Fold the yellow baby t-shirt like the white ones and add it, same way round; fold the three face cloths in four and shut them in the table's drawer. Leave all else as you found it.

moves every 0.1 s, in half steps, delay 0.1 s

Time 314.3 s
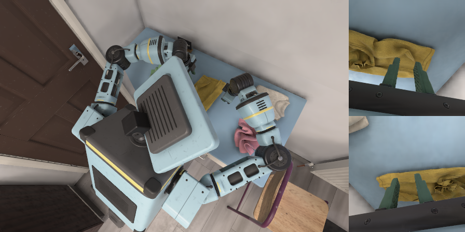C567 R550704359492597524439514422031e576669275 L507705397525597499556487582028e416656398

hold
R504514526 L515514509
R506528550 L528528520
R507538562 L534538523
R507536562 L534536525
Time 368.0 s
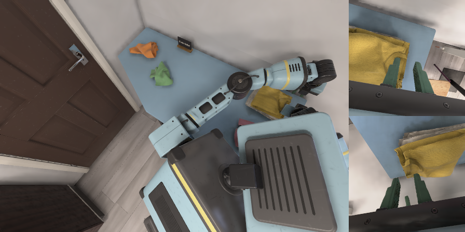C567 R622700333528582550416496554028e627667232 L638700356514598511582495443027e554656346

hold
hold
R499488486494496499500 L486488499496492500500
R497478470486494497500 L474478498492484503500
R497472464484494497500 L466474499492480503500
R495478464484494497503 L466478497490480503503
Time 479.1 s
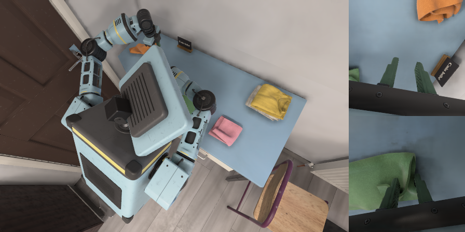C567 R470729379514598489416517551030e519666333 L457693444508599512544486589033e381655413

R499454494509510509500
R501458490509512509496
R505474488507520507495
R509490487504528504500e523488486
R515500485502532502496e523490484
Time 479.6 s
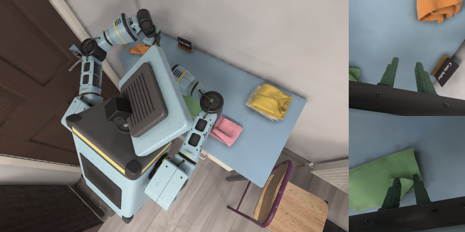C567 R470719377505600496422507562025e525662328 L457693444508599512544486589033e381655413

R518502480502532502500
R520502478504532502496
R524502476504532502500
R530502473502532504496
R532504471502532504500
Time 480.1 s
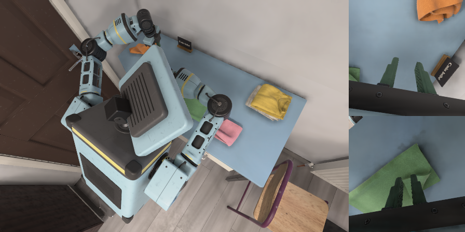C567 R475719372503600498444503583016e533660323 L457693444508599511544486589033e381655413

R535504469502534502497
R535504469502530502500
R522502480502518502497
R507502493500506500500
R500500500498500500505
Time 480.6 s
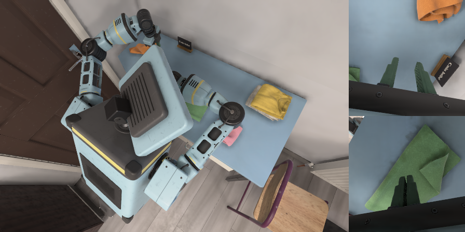C567 R484720364500600500468500595002e543661315 L457693444508599512544486589033e381655413

hold
R500500500500500500500
hold
hold
hold
R500522502e498502502
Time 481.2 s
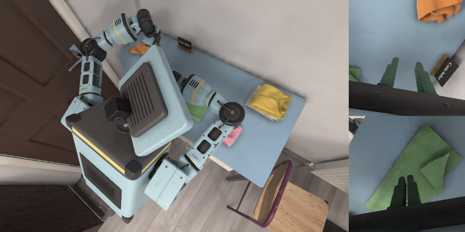C567 R483720364500600499468500595005e543661315 L457693444508599512544486589033e381655413

R500542504
R500546504
R500540504
R501530506
R499520510
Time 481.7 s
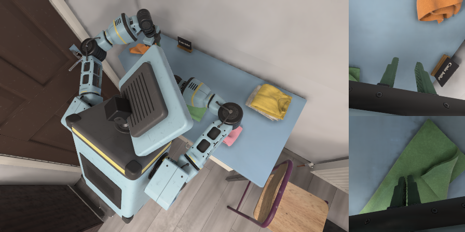C567 R484730365500600499468501595005e542665316 L457693444508599512544486589033e381655413

R498510518
R498504524500500500497
R497502536
R496502547500500500507
R495502553
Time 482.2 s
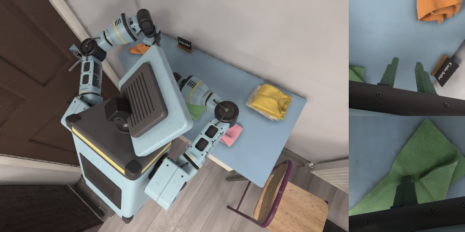C567 R483731372500600499468501595000e539667319 L457693444508599512544486589033e381655413

R495502557
R493502559
R493500559
R493500559502496500500
R493500561502494500500
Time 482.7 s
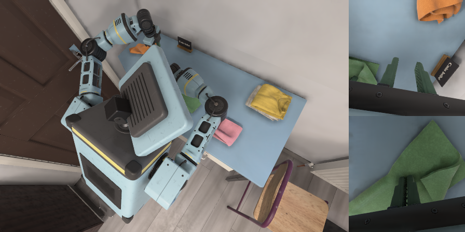C567 R481731387500600499467501595004e530669326 L457693444508599512544486589033e381655413

R493500561502492500500e450498528
R493498559502492500500e447502531
R494496549502492500500e456502522
R495494533500492500508
R497480512500484498500
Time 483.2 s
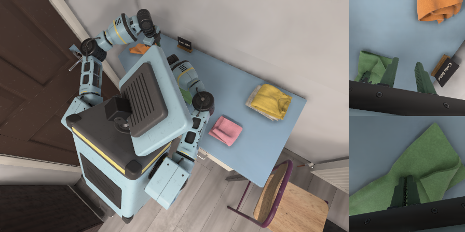C567 R479731401499600499461500592004e517670334 L457693444508599512544486589033e381655413

R498468496502476500509
R497460488502472500500
R496462482500472500504
R492478479498474498500
R492494479496474496503
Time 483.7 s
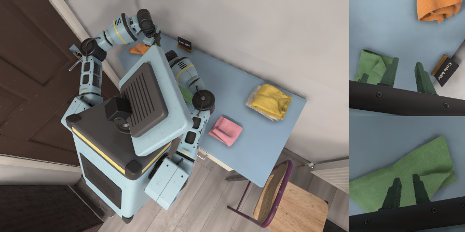C567 R478722399500600500441500581024e517666333 L457693444508599512544486589033e381655413

R492500477493474495500
R492500475493474495504
R490500473493474495500
R487500469493474495503
R483500467495474494500e502486498
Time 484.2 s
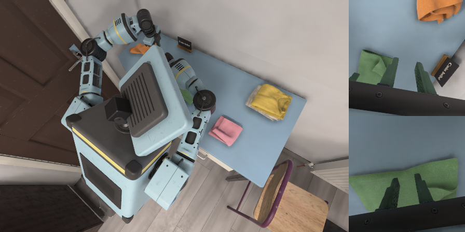C567 R476722393506600495423507564034e518665333 L457693444508599512544486589033e381655413

R485500469495476494500
R490500479496486496500
hold
hold
R500500502500500500500
R504498496500498500500 L503502494500498500497
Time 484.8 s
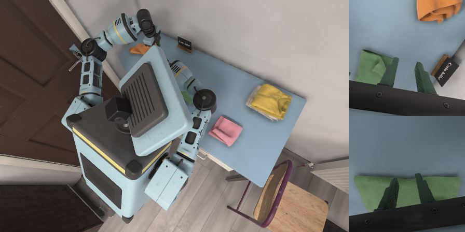C567 R473722387510599494416512552034e518663332 L457693444508599512544486589033e381655413

R528490475502490504500 L517512466498494500500
R556480453505482506500 L533524437498488500497
R571476441505478508500 L541530422498486502500
R569476440505476508500e585488434 L539530424498486502496e526502500
R567478440503476506500e578488429 L532532431498486500500e526502500
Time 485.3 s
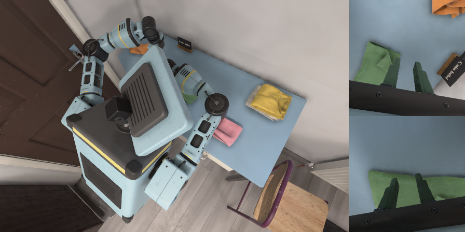C567 R483718379507600497410507543034e532662324 L462697433507599511538487592027e384657413

R567476438503476506500e574492423 L530534435498486500497e530504499
R567478438503476506500e570498424 L529534439496486502500e530504497
R569476440505476506500e565502416 L529532443496486500496
R569476442505478506500e557502415 L526534450498486500500
R569476440503478508500e550504411 L522534456498486502497
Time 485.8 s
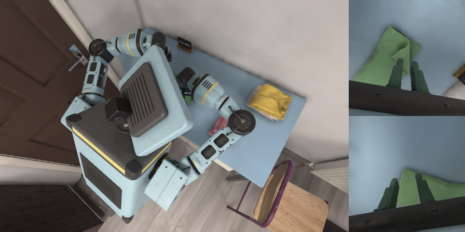C567 R501712363501600503402500521034e552660303 L471706415504599510525489596016e392657413

R567476440503476508500e546504406 L519534460498486502500
R567476440505476506500 L515534467498486500496
R567474442505476506500 L514534473498486500500
R567478440503478506500 L510536479496484500500
R567478440503478506500 L507536485498484500500
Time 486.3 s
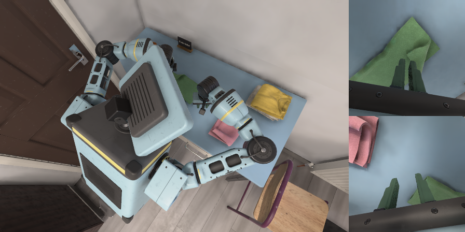C567 R520705347494600507400494499034e563662278 L476715405502600509512490599008e399661412

R563478442503478506500 L503536492498486502500
R539486464502486504500 L502536496
R515496489 L500536498500498500503
L500540500500500500503
L500538502500500500497
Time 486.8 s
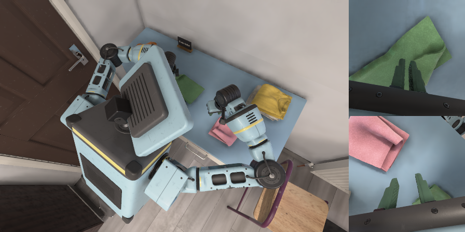C567 R532701335489599508402490484034e566664261 L477725403500600508503492600011e401666412

L500522500
hold
hold
hold
hold
hold
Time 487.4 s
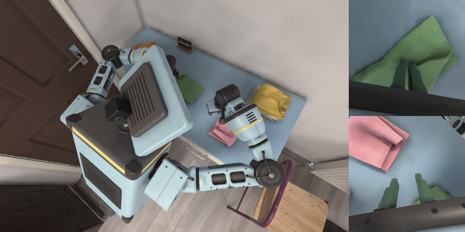C567 R532701336489599508402490485034e566664261 L476730403500600508503492600007e401668412

L500500500
L500502500
L500504500
L500504500
L500504500500500500497
L500504500
L500504500
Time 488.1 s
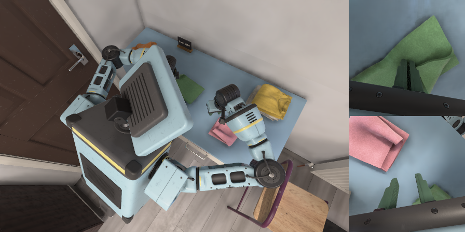C567 R532701336489599508402490485034e566664261 L476731403500600508503492600000e401669412

L500504502500500500508
hold
L500504500
hold
hold
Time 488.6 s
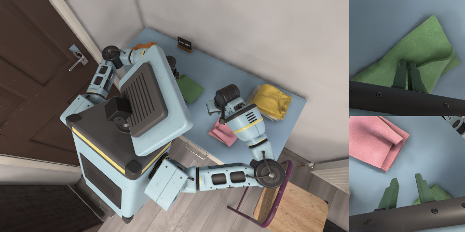C567 R532701336489599508402490485034e566664261 L477731403500600508503492600006e401669412

hold
L500502504500500500513
L501502510
L499502514500500500517
L499500514
L499502514500500500512
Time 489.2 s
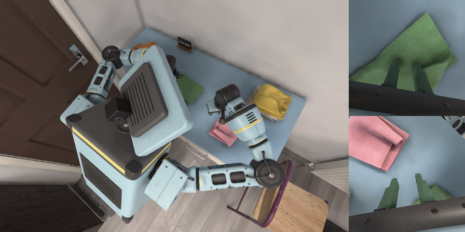C567 R532701336489599508402490485034e566664261 L477731405500600508503492600031e401669412

L499502516
L501502516500500500513
L502502518
L499502516500500500512
L499502516
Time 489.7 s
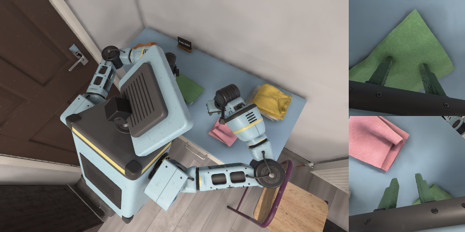C567 R532701336489599508402490485034e566664261 L477731409500600508503492600056e401670413

L499502514500500500513
L499502516
L499502516500500500512
L500502518
L499502516502500500513
